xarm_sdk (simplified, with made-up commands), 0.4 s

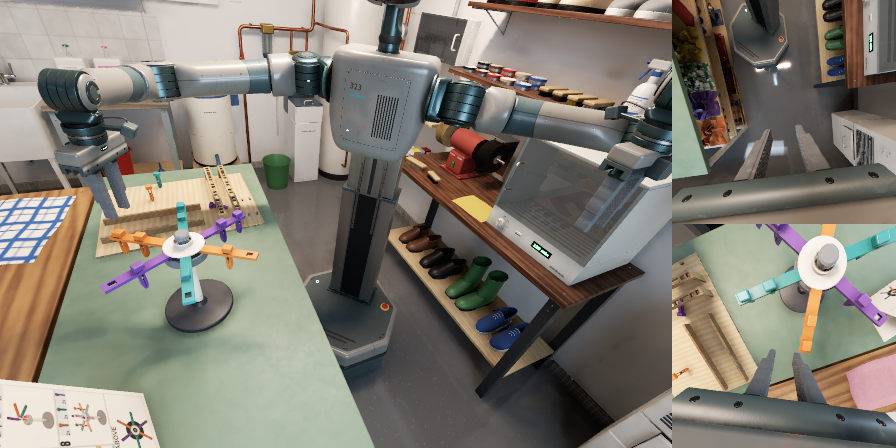R 662 -434 1146, 1 0 -100, 96 27 1, 32. L 362 554 1272, -1 0 -100, -70 71 1, 44. Base. Camera 1033 218 1595, -76 -24 -60, -37 92 10
right.set_servo_cartesian([661.5, -433.9, 1145.6, 179.6, 0.4, 105.8])
right.set_gripper_position(213)
left.set_servo_cartesian([362.1, 553.6, 1271.9, 179.5, -0.3, -135.2])
left.set_gripper_position(290)
base.move(0.0, 0.0, 0.0)

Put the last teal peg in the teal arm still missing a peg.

right.set_servo_cartesian([561.5, -524.1, 1111.0, 179.7, -0.1, 106.3])
right.set_gripper_position(232)
left.set_servo_cartesian([361.6, 551.8, 1273.0, 179.4, -0.2, -135.2])
base.move(-0.1, -0.1, 0.0)
